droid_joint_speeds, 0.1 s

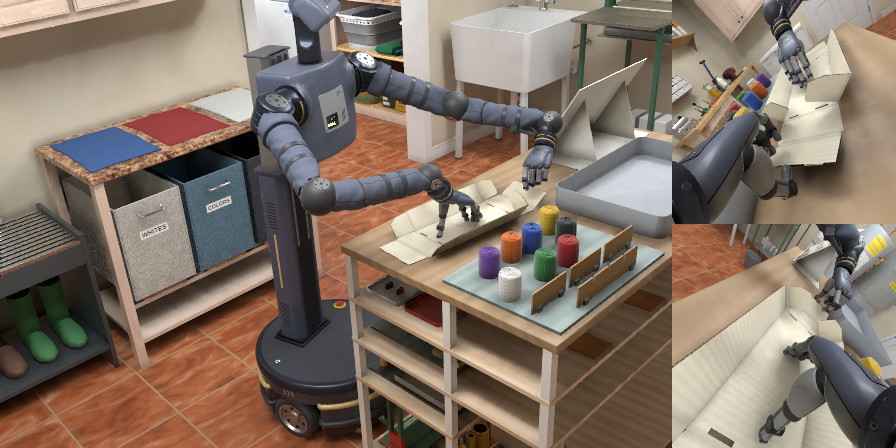R joints 63 33 -81 95 78 -47 -18, 511 -16 11, 3 4 -100, 27 96 5, 96, tips 13 -23 119, 21 101 126, 3 107 123, -13 108 121, -28 104 102. L joints 59 30 -43 41 102 -85 -90, 630 243 31, 3 -25 -97, -5 97 -25, 24, tips 15 -20 105, 16 -75 108, 6 -43 74, -10 -40 67, -22 -39 60. Torso joints 673. Base. Camera 1311 -1676 973, -53 72 -45, 83 55 -9

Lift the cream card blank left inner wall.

[0.01, -0.02, 0.00, -0.02, -0.01, -0.01, 0.01, 0.00, 0.000, 0.000, 0.000, 0.000, 0.010, -0.002, 0.000, 0.000, 0.000, 0.000, 0.000, 0.000, 0.000, 0.000, 0.000, -0.06, 0.03, 0.15, 0.06, 0.18, -0.06, 0.01, 0.79, 0.000, 0.000, 0.000, 0.000, 0.000, 0.000, 0.000, 0.000, 0.000, 0.000, 0.000, 0.000, 0.000, 0.000, 0.000, -0.001, 0.000, 0.000, 0.00]
